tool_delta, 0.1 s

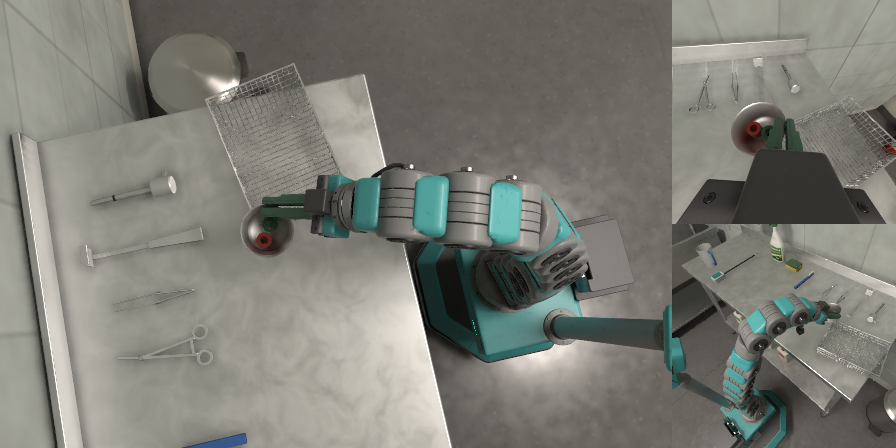R -103 897 150, -80 60 10, 13 0 99, 4. Camera 1924, -1 99 14, 100 1 0

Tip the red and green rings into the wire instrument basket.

R509542499492503487496
